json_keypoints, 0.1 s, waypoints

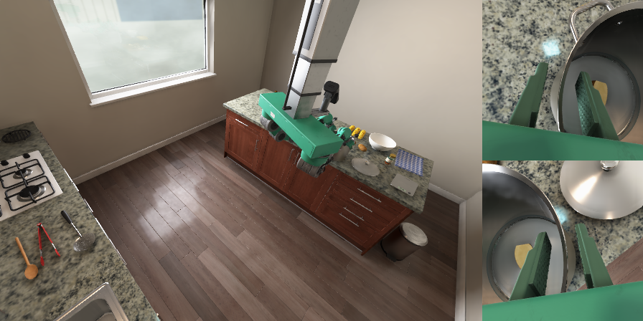R 758 47 1075, 67 -4 -74, -6 -100 0, 32. L 773 279 1072, 64 -4 -77, -5 -100 0, 36. Base. Camera -759 -825 2066, 35 66 -66, 92 -39 10
{"right": {"points": [677.8, 51.3, 1163.9, 759.9, 73.1, 1075.2, 756.8, 20.9, 1074.9]}, "left": {"points": [696.3, 283.3, 1164.6, 771.6, 251.0, 1072.5, 774.6, 307.1, 1072.5]}, "base": [0.0, 0.0, 0.000]}

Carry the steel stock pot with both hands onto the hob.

{"right": {"points": [677.4, 51.3, 1164.8, 757.9, 56.8, 1075.5, 756.8, 36.8, 1075.5]}, "left": {"points": [695.3, 282.7, 1164.9, 771.6, 268.4, 1072.8, 772.7, 288.6, 1072.8]}, "base": [0.2, -0.6, -0.001]}
